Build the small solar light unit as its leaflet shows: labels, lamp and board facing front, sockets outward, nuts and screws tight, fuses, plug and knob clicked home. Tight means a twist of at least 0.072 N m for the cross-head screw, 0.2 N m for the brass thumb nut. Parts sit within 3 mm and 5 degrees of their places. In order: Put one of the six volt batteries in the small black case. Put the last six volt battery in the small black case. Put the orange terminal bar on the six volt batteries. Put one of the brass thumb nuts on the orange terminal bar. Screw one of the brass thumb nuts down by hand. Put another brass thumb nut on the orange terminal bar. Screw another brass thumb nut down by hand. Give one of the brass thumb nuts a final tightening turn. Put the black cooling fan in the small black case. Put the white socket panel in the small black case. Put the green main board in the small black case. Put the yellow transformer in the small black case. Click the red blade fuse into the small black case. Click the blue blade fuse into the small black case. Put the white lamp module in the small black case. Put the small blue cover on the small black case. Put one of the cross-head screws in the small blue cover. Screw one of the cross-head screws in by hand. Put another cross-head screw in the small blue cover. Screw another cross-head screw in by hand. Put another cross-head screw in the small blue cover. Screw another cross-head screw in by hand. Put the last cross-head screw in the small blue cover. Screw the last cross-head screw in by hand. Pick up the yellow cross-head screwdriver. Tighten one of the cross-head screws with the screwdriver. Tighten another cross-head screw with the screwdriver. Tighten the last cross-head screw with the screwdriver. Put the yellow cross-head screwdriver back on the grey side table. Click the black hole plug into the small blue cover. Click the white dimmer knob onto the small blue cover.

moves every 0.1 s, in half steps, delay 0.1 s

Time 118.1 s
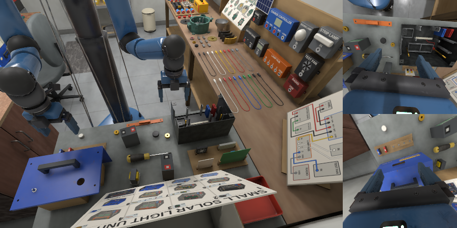C550 R398625338500600500600500508094e356580404 L500625380500600500600500508094e451592438

hold
B500502500
B501508502
B503517504
B505526505
B506533506
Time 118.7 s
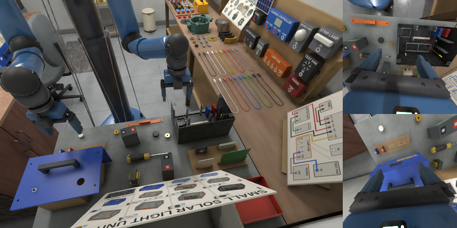C550 R402625338501600500600499508094e360580404 L503624380501600500600499508094e455592438

B506540508
B507546509
B508550510
B509554511
B509557511
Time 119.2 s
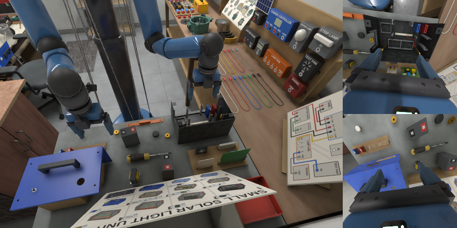C550 R434625337500600500599500512094e386580402 L534625383500600500599500512094e479592438

B509558511
R503500500 B509558512
B509558512
B509556511
B509553510
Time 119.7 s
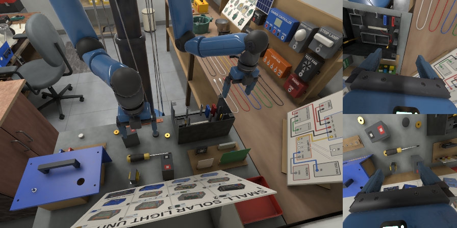C550 R473625337500600500599500516094e421580399 L571625387500600500599500516094e513591440

B508548510
B507543509
B506536507
B504529505
B503522504
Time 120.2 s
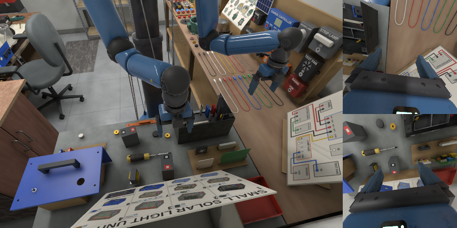C550 R502625338500600500598500519094e450580399 L598626391500600500598500520094e540591443

B502514503
hold
hold
hold
hold
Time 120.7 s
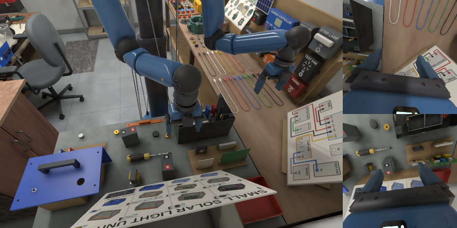C550 R508625339500600500598500520094e457580399 L603625393500600500598500520094e547591444

hold
hold
R497510495
R486524486500502500472
R471546475500504500500
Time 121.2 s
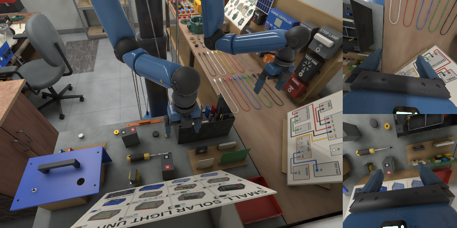C550 R507627338500600500598500520094e457580399 L603625393500600500598500520094e547591444

R460564463500506500500
R457574458500506500500
R460572458498506499500
R465564465498506499500
R471550470
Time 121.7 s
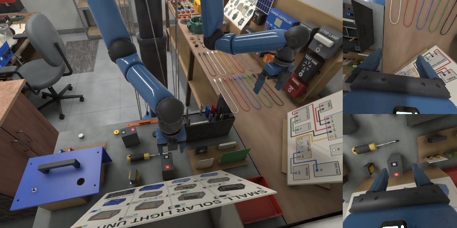C550 R497644328500600501599500515066e453579395 L603625393500600500598500520094e547591444

R480534480499502502500
R488520490499502502500
R494508495
hold
hold
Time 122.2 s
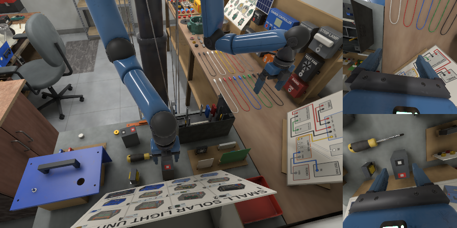C550 R492652323500600500599500513066e453577391 L603625393500600500598500520094e547591444

hold
hold
R503508497500502500500
R504518493
R502528494
R501534498
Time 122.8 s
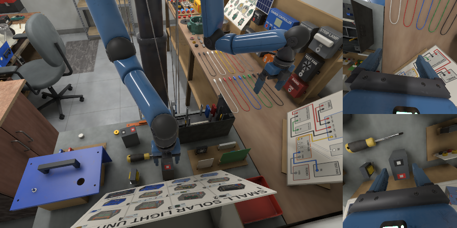C550 R493655322499600500599500512066e454575389 L603625393500600500598500520094e547591444

R500528500
R499518502
R499508502
hold
hold
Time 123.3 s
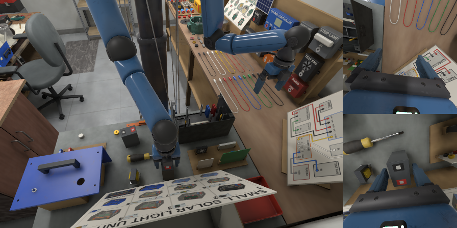C550 R492661323500600500599500512066e455573387 L603625393500600500598500520094e547591444

R500500500498502499460
R501500498498502499460
R500500500500500500460
hold
hold
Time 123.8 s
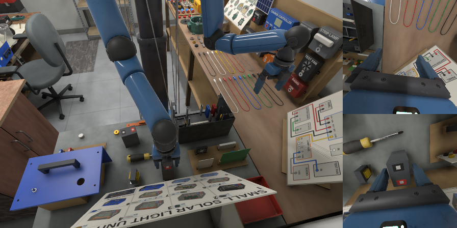C550 R493661322500600500599500511065e455573387 L603625393500600500598500520094e547591444

R500498500500500500460
R500498500500500500490
R500498500501500498490
R500498500501500498490
hold
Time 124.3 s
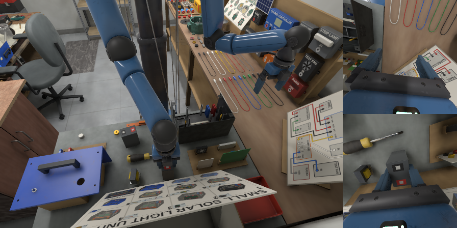C550 R493661322500600500599500511047e455573387 L603625393500600500598500520094e547592444

hold
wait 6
R499478502
R500454503500498500500
R507420504500494500500
R514392514500488500500
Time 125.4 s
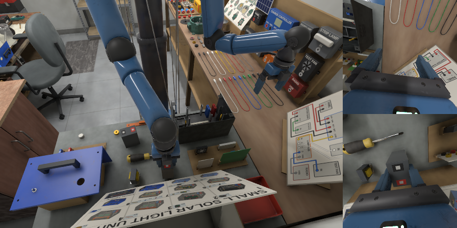C550 R492657323500600500599500512047e454575389 L603625392500600500598500520094e547592444

R528384529498476499500
R541392545498462499500
R553408558500450500500
R564422570499440502500
R572438579500432500500
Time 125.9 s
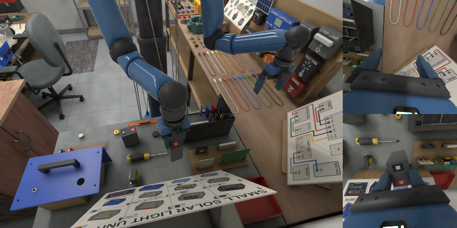C550 R501629332500600500592500539047e455579397 L603625393500600500598500520094e547591444

R576450583500426500500
R578456587500424500500
R579458589500424500500
R579464589500424500500
R578476587500424500500
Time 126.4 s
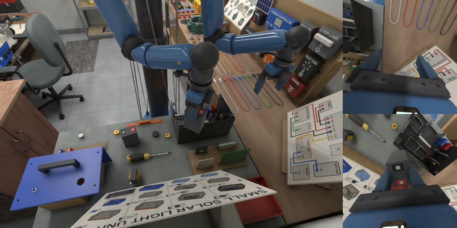C550 R520618352500600500551500586047e463579405 L603625393500600500598500520094e547591444

R572500579500432500500
R561526567500442500500
R544558550501456498500
R530582533501470498500
R514596517500484500500
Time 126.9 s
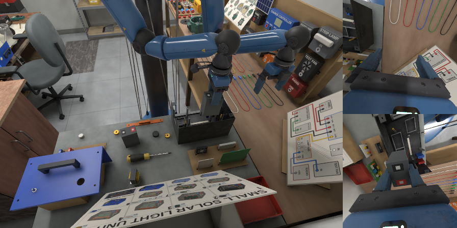C550 R539619373500600500490500599047e471578412 L603625393500600500598500520094e547591444

R503602508500494500500
R499594502
R498578499
R498552499
R497530500
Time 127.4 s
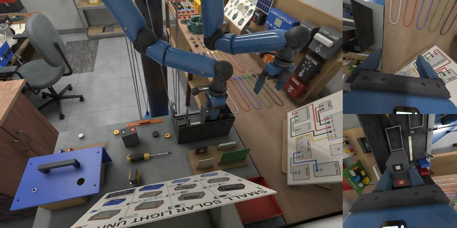C550 R542649377500600500478500598047e472578413 L603625393500600500598500520094e547592444

R500510500
hold
hold
hold
hold
R505502494
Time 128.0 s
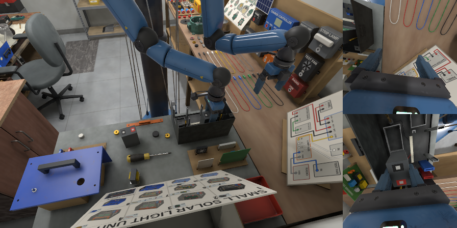C550 R542653377500600500479500598047e473577413 L603625393500600500598500520094e547592444

R509506492
R508506494
R503504497
R501504498
R499506502499502502500
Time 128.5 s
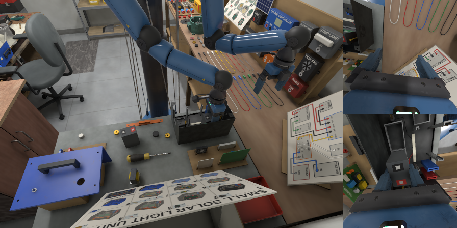C550 R544656375500600500479500598047e476575411 L603625393500600500598500520094e547592444

hold
hold
hold
R500502500
R500510500
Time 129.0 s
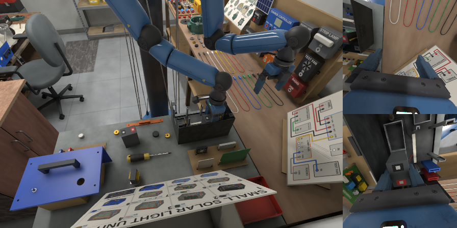C550 R544657375499600500480500598047e476574411 L603625393500600500598500520094e547592444

R499510502
R500506500
hold
hold
R497502500500500500510
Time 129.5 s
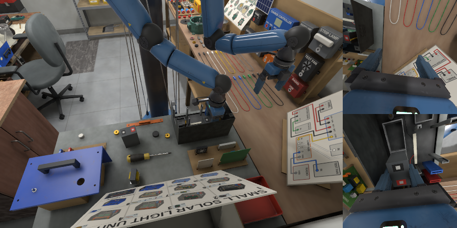C550 R544660375499600500480500598047e478572410 L603625393500600500598500520094e547591444

R499502502500500500507
hold
hold
hold
R500500500
